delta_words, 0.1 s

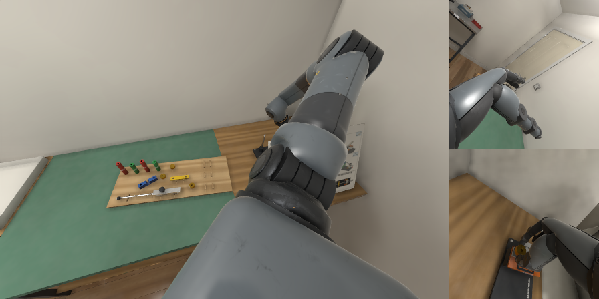R 325 562 594, -2 100 -1, 100 2 4, 9, tips 17 28 123, 25 63 125, 6 44 64, -13 42 57. L -516 130 -71, -26 2 97, 96 -11 26, 96, tips 17 13 122, 29 -106 123, 6 -107 125, -18 -107 121. Base. Head -57 48. Camera 1477, 0 74 67, 100 0 0

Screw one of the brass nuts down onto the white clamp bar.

R left 1 down 1 tipnear 1 cw 15 close 9t503513497i499488496m500500500r500499500 L right 0 E501500
